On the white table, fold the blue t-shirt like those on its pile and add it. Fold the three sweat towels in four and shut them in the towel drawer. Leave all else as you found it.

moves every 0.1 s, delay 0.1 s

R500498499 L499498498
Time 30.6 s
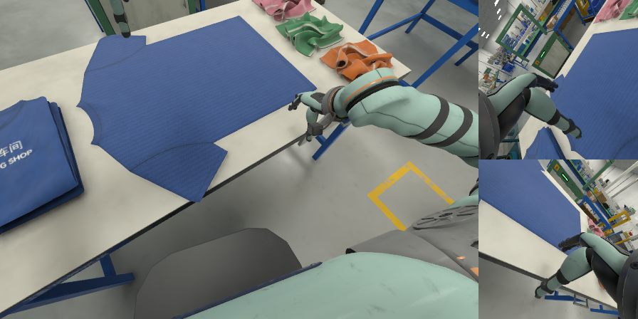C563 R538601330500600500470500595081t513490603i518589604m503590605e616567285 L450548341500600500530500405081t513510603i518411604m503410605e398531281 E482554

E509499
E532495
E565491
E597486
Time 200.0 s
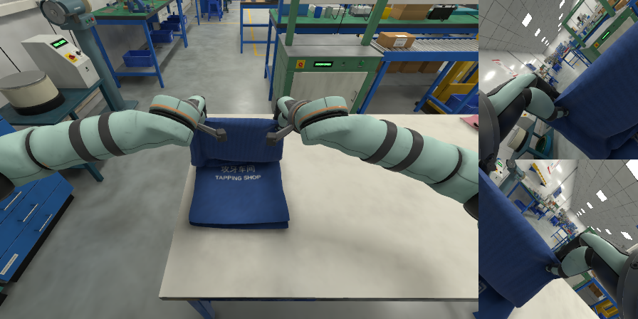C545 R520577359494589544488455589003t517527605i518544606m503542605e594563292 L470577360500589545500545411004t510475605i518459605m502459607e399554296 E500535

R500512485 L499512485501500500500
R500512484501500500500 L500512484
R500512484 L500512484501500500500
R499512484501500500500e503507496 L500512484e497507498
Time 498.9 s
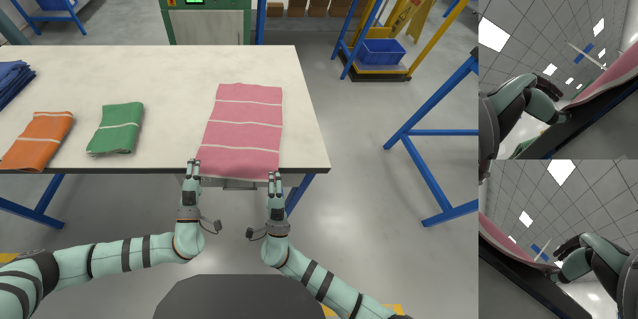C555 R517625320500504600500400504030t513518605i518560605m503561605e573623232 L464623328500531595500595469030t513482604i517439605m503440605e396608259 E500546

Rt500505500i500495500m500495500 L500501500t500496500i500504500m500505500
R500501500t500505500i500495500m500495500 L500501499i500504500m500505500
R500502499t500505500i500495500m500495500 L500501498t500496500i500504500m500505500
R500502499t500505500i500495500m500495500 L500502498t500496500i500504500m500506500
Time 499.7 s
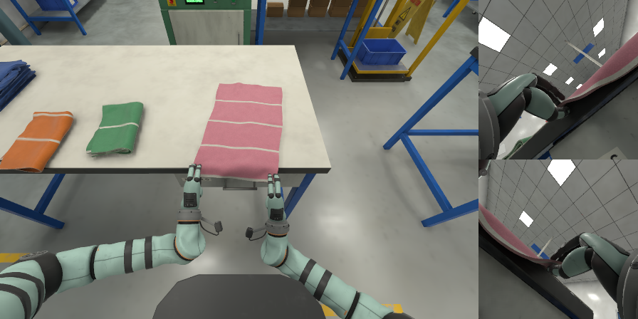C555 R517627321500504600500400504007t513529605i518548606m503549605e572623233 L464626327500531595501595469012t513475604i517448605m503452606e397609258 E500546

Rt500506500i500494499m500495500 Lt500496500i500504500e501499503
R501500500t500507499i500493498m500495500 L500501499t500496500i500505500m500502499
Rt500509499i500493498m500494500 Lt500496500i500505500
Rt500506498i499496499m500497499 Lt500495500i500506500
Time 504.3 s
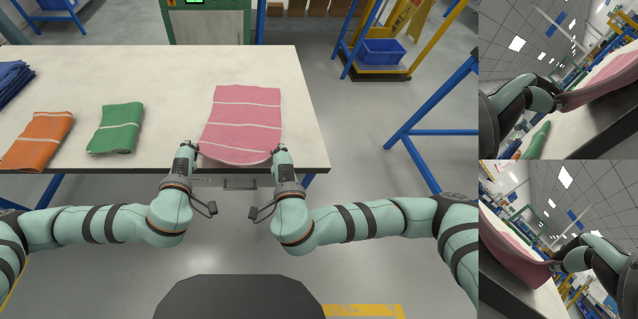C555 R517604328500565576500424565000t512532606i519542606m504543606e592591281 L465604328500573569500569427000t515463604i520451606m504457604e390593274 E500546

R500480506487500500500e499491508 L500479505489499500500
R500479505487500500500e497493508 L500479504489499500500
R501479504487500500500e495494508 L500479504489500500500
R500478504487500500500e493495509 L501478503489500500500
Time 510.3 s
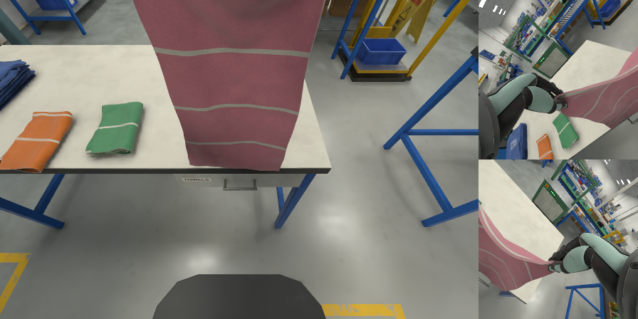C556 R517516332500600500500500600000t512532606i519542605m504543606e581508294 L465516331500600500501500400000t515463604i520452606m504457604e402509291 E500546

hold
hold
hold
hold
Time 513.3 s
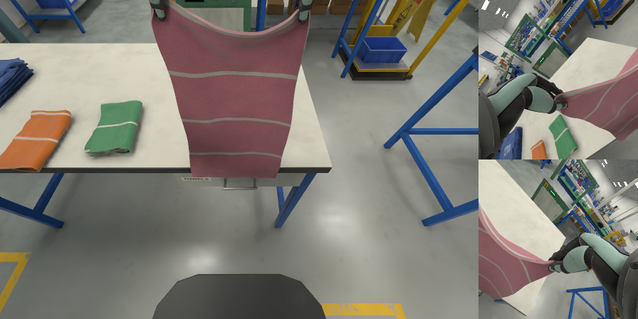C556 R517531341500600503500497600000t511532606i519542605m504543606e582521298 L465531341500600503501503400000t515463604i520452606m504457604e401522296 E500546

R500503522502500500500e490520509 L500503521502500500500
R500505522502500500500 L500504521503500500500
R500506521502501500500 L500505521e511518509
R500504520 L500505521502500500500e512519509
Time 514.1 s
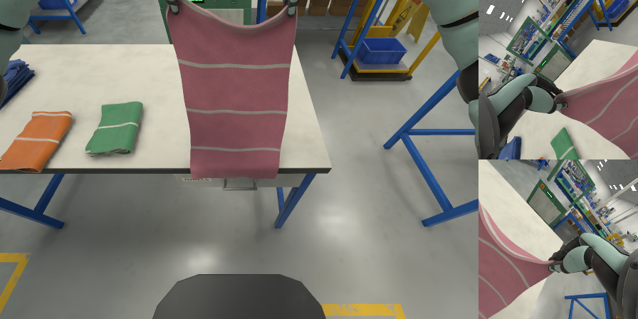C556 R517537361500600507500493600000t511532606i519542606m504543606e573533305 L465537361500600507500507400000t515463604i520452606m504458604e410534303 E500546

R500507519 L500507519503500500500
R500507519502500500500 L500507519
R500508519502500500500 L500507519502500500500
R500508519502500500500 L500508518502500500500
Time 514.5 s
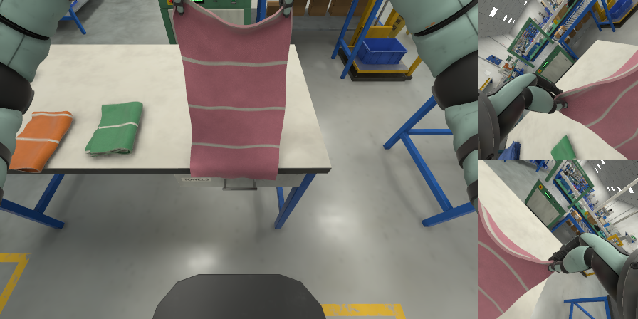C556 R517540371500600509500491600000t511532606i519542606m504543606e569537306 L465540371500600509500509400000t515463604i520452606m504458604e414538305 E500546

R500508518502500500500 L500509518502500500500
R500509517502500500500 L500509518502500500500
R501510517502500500500 L500510518502500500500
R500511517503500501500 L500511517502500500500
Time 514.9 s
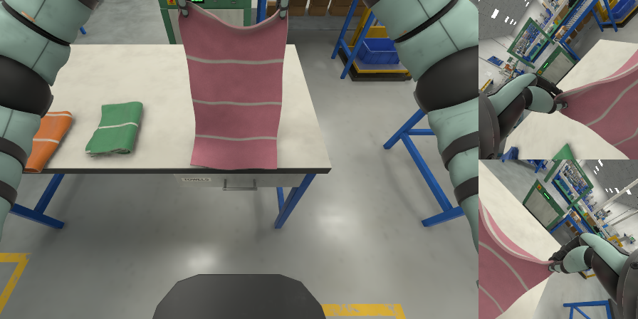C556 R517545380500599511500489599000t511532606i519542606m504543606e565539307 L465545380500599511500511401000t515463604i520452606m504458604e418540306 E500546

R500512517 L500511517503500500500
R500512517502500500500 L500512517
R500512516502500500500 L500512516502500500500
R500513516502500500500 L500513515502500500500
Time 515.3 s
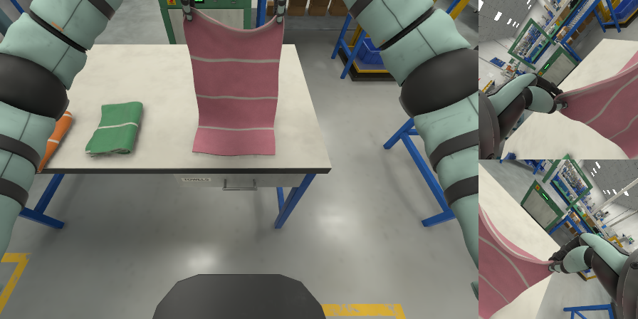C556 R517551389500599513500487599000t511532606i519542606m504543606e562541308 L464551389500599513500513401000t515463604i520452606m504458604e422542307 E500546

R500513515502500500500 L500513515502500500500
R500513514502500500500 L501513514502500500500
R500514514503500500500 L500513514503500500500
R500514514503500500500 L500514514
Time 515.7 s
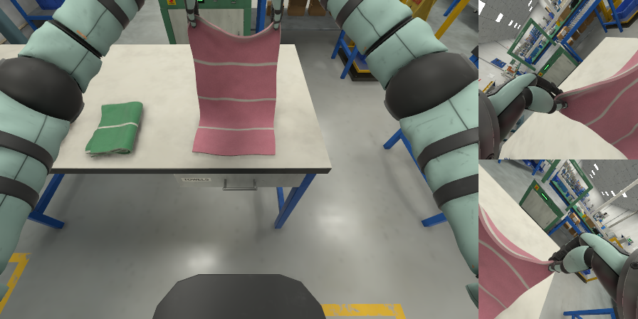C556 R517558397500599515500485599000t511532606i519542606m504543606e557542308 L465558396500599515500515401000t515463604i520452606m504458604e427544308 E500546

R500514513 L500515513502500500500
R501515512502500500500 L500516512503500500500
R500516511503500500500 L500515512m500503499
R500515510 L500515510502500500500
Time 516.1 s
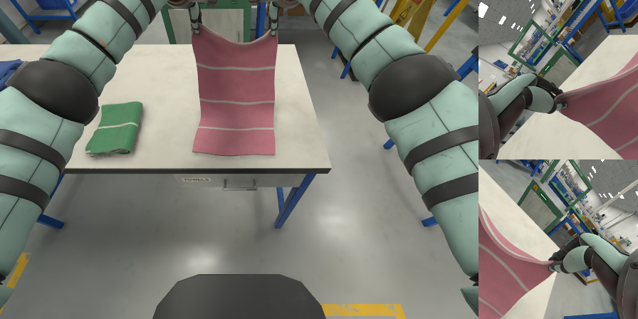C556 R517565404500598518500482598000t512532606i519542606m504543606e551543308 L464565404500598518500518402000t515463604i520452606m504458604e431545308 E500546

R500513509502500500500 L500513508
R499510505 L500510505502500500500
R500507502 L500506502
L499503499
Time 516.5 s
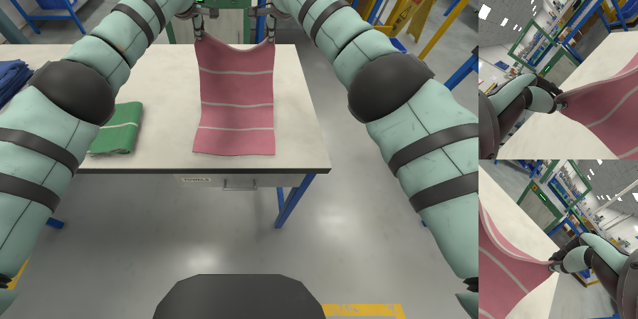C556 R517572409500598520499480598000t512532606i519542606m504543606e543542308 L465572409500598520500520402000t514463604i520452606m504458604e437545308 E500546

hold
L500498497
hold
R502499495501500500500 L501498496
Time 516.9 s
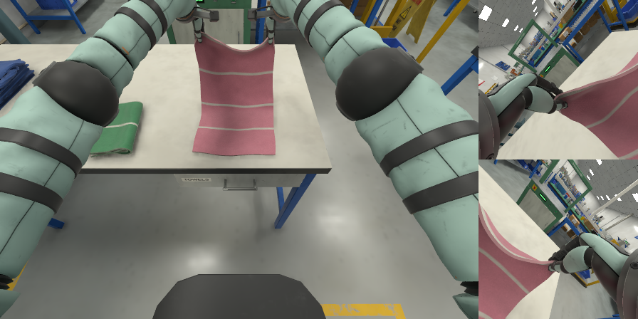C556 R517573410500598520499480598000t512532606i519542606m504543606e538540307 L464573410500598521500521402000t514463604i520452606m504458604e439545308 E500546

hold
hold
hold
hold
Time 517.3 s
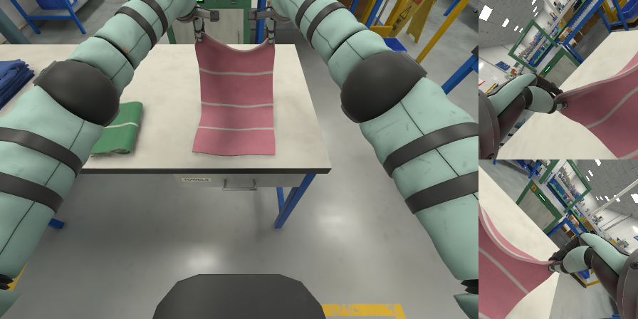C556 R517573410500598521499479598000t512532606i519542606m504543606e541542307 L465573410500598521500521402000t514463604i520452606m504458604e439545308 E500546

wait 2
R500498492500500501500 L500498492
R500498486 L499498487501500500500
R502499480501500500500 L498499482
R502500476502500500500 L498500478501500500500
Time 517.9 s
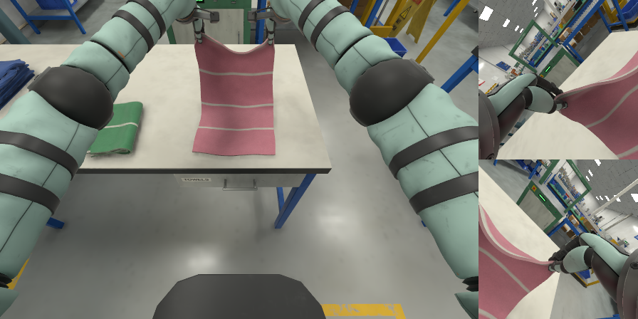C556 R517573408500598521500479598000t512532606i519542606m504543606e548545308 L465573407500598521500521402000t514463604i520452606m504458604e434548308 E500546

R502500474 L498500475501500499500
R501500472501500500500 L498501474501500499500
R500501472502500500500e523512495 L499501473502500500500
R500502473502500500500e521510495 L499502473502500500500
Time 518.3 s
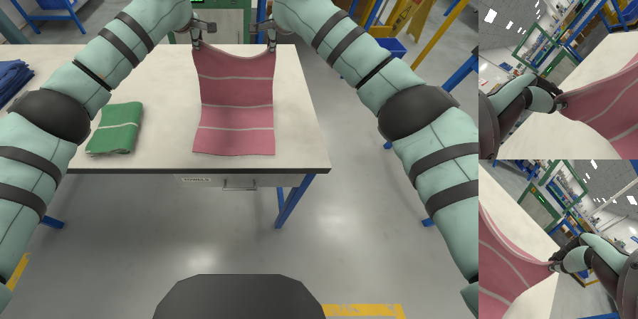C556 R517573398500597524500476597000t511532606i519542606m504543606e563555307 L464573398500597524500524403000t514463604i520452606m504458604e421556306 E500546

R501503472502500500500 L500503473503500500500e480511493
R501505472503500500500 L500505474503500500500
R500506473503500500500 L500506474503500500500
R500508474503500500500 L500507474503500500500
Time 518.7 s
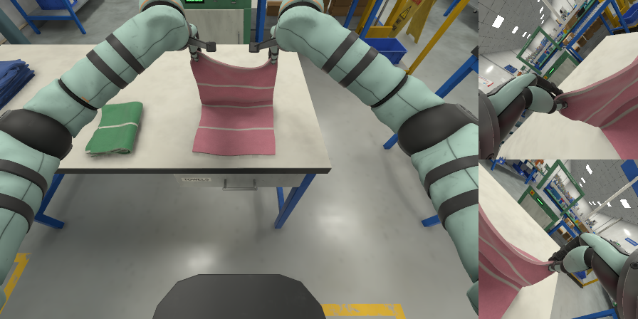C556 R517575386500596529500471596000t511532606i519542606m504543606e573560304 L464575387500596529500529404000t514463604i520452606m504458604e411561302 E500546

R500508474503500500500 L500507475503500500500
R500508475503500500500 L500509476503500500500
R500510477503500500500 L500511478503500500500
R501512478503500500500 L500512479504500500500
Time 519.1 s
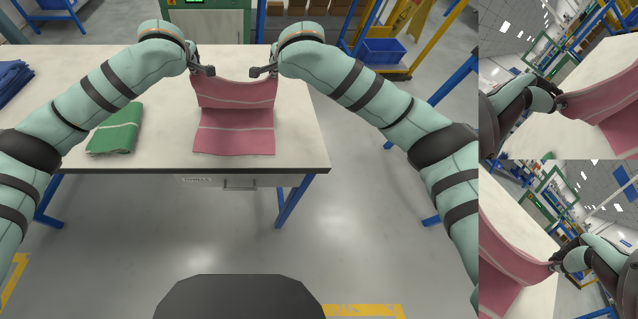C556 R517579375500594535500465594000t512532606i519542606m504543606e579567301 L464579376500594534500534406000t514463604i520452606m504458604e405568298 E500546

R500514478504500500500 L500514479504500500500
R500516479504500500500 L500516479503500500500
R500517480504500500500e508513490 L500517480503500500500
R500518480504500500500e507513490 L500518481504500500500
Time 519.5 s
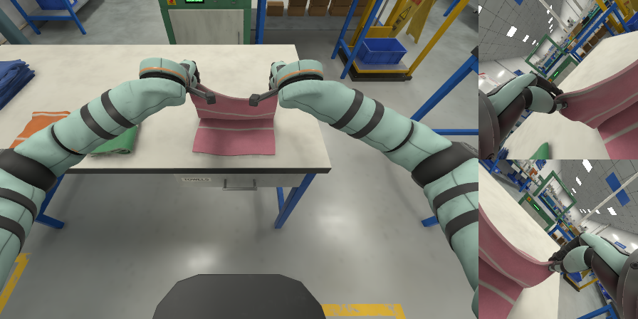C556 R517586366500592540500460592000t512532606i519542606m504543606e584574296 L464586367500592540500540408000t514463604i520452606m504458604e400575293 E500546

R500518481503500500500e506515490 L500519482504500500500
R500519482503500500500e505515490 L501519483504500500500
R500520483504500500500e504515489 L500519484504500500500
R500520484505500500500e504515488 L500520485504500500500
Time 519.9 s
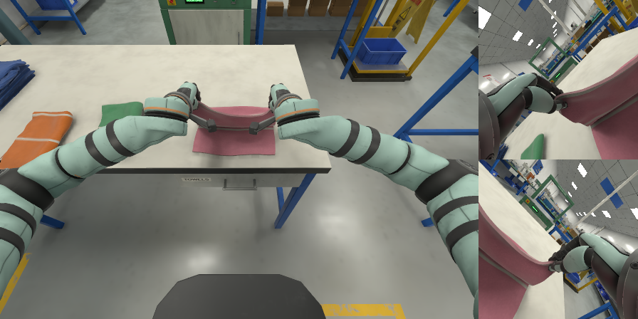C556 R517595358500589546500454589000t512532606i519542606m504543606e587580292 L464595360500589546500546411000t514463604i520452606m504458604e397582288 E500546

R500520484505500500500e503515489 L500521485505500500500
R500521485505500500500e503514489 L500521486505500500500e496512489
R500522486505500500500e502513489 L500521487505500501500e497510489
R500521486505500500500 L500521487505500501500e498511488
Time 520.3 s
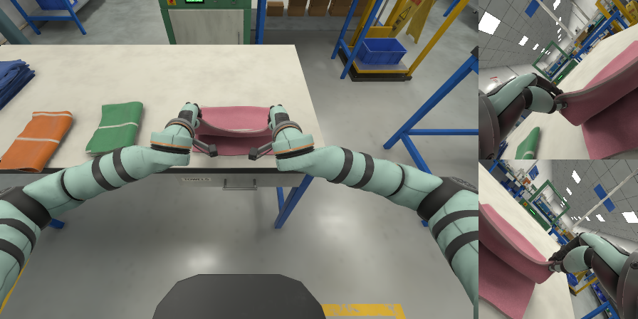C556 R517605352499585552500448585000t512532606i519542606m504543606e589587286 L464605354500585552500552415000t514463604i520452606m504458604e395588282 E500546

R500520487504500500500 L500519488505500500500
R500517489504500500500 L500517490504500500500
R500513492504500500500 L500514492503500500500
R500509494503500500500 L501509494503500500500
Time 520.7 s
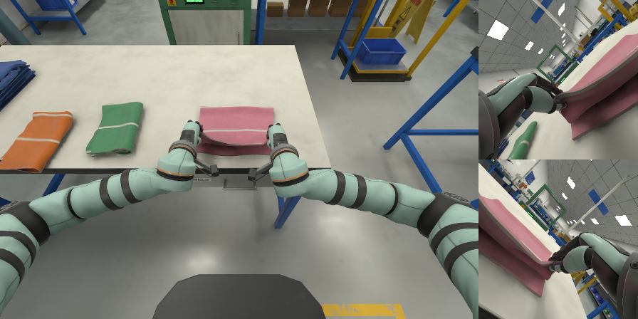C555 R517614347499581558500442581000t512532606i519542606m504543606e590593281 L464614350500581558500558419000t514463604i520452606m504458604e394593277 E500546

R501504496 L501504497
hold
hold
hold
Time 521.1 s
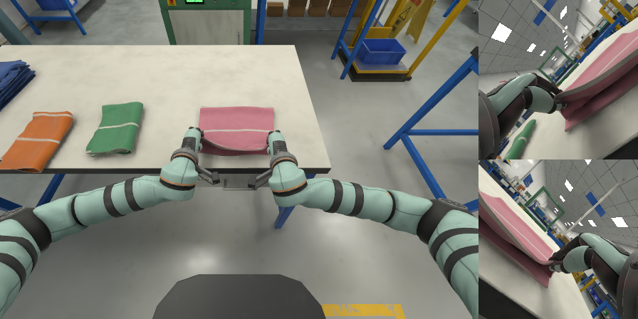C555 R517617345499580560500440580000t512532606i519542606m504543606e590594279 L464617348500580560500560420000t514463604i520452606m504458604e394595275 E500546

R500494503499500500500 L500494503499500500500
R500489507498500500500 L500489507498500500500
R500485512497500500500e498489512 L500484511497500500500
R500481516496500500500e497485515 L499480515496500500500e502485515
